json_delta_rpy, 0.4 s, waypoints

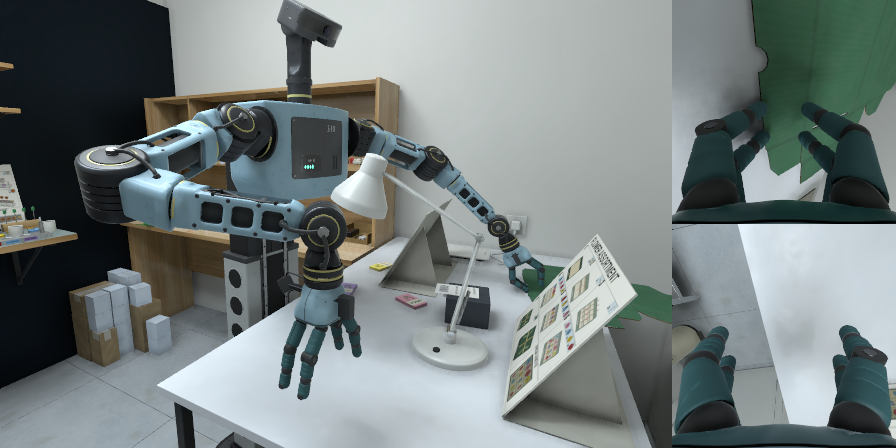R 393 -322 879, 0 0 -100, 1 100 0, 112, tips 19 -66 131, 19 66 131, -19 66 131, -19 -66 131. L 547 575 772, 52 14 -84, 81 22 54, 34, tips 19 25 131, 19 -25 131, -19 -24 131, -19 25 131. Base. Camera 719 -720 1212, -59 78 -21, 80 61 1

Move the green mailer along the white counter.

{"right": {"position": {"x": 0.1, "y": 0.1, "z": 0.1}, "rotation": {"roll": 0.0, "pitch": 0.1, "yaw": 0.0}, "thumb": {"thumb_x": 0.0, "thumb_y": 0.1, "thumb_z": 0.0}, "index": {"index_x": 0.0, "index_y": -0.2, "index_z": 0.1}, "middle": {"middle_x": 0.0, "middle_y": -0.2, "middle_z": 0.1}, "ring": {"ring_x": 0.0, "ring_y": 0.2, "ring_z": 0.1}}, "left": {"position": {"x": 3.9, "y": 10.8, "z": -1.0}, "rotation": {"roll": 0.3, "pitch": -0.3, "yaw": -1.0}, "thumb": {"thumb_x": 0.0, "thumb_y": 0.1, "thumb_z": 0.0}, "index": {"index_x": 0.0, "index_y": -0.3, "index_z": 0.1}, "middle": {"middle_x": 0.0, "middle_y": -1.2, "middle_z": -0.3}, "ring": {"ring_x": 0.0, "ring_y": -0.8, "ring_z": 0.2}}, "base": {"forward": 0.0, "left": -0.1, "turn_left": 0.0}}
